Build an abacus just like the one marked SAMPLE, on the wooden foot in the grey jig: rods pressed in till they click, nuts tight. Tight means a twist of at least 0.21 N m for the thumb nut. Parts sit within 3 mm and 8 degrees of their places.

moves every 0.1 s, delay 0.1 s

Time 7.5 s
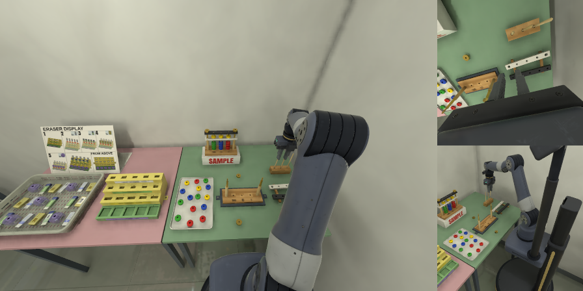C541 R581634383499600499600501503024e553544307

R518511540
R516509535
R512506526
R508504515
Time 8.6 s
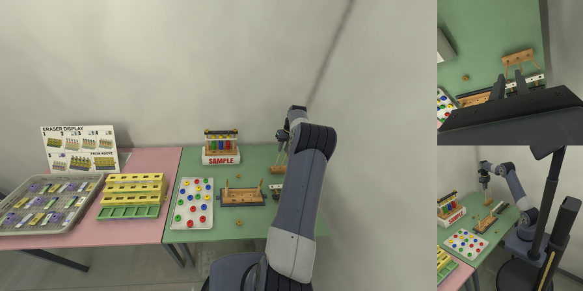C541 R590640402500600500600500503024e561562325

hold
R500498498
hold
hold
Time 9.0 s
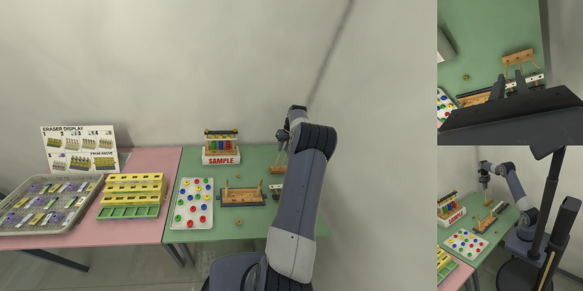C541 R590640402500600500600500503024e561562325

R496503497
R493507494
R492512494
R494517495
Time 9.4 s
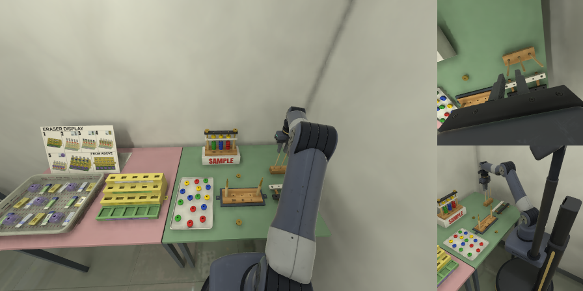C541 R588642400500600500600500503024e560561324

R497523497
R499526498
R500522498
R500513499
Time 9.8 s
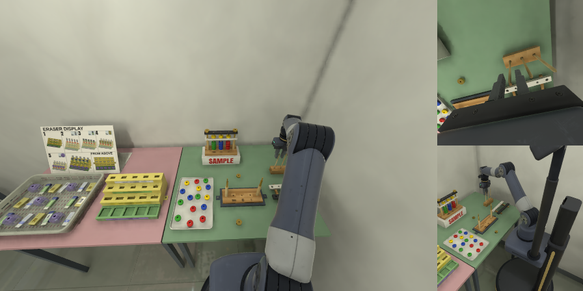C541 R587652400500600499600500503024e560562326

R500506499
hold
hold
R500499499501500500476
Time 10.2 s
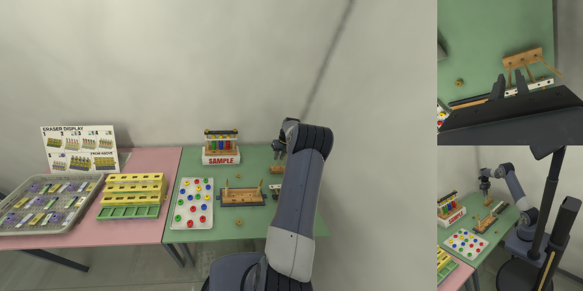C541 R587655400500600500600500503024e560563326

hold
hold
hold
hold
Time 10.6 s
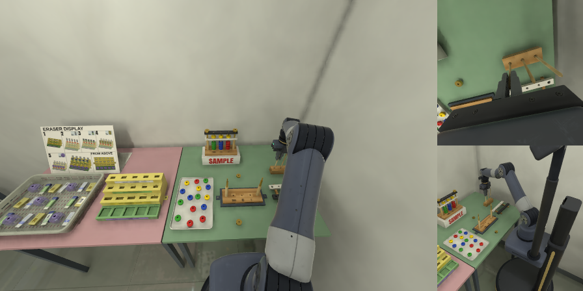C541 R587655400500600500600500503006e560563326

hold
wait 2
R500492499
R500483499
R499472498
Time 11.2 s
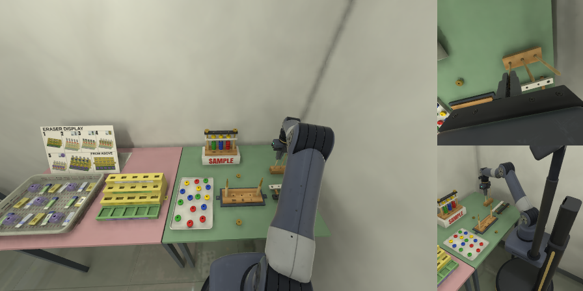C541 R587653400500600500600500503005e560563326

R496468496
R485476489
R473488481
R463497474
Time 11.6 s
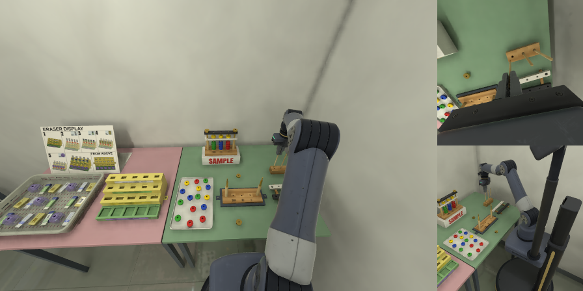C541 R583642397500600501600500503005e557557322

R457500470
R455502469
R454502469
R454502468
